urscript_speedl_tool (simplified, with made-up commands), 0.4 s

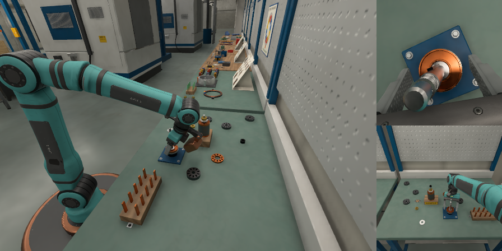R -93 498 627, -38 91 18, 43 0 90, 80. Camera 555, -2 52 85, 100 3 0

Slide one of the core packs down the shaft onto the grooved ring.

speedl(in_tool([0.004, 0.001, -0.196, 0.00, 0.00, 0.00]), a=5)
rq_move(70)
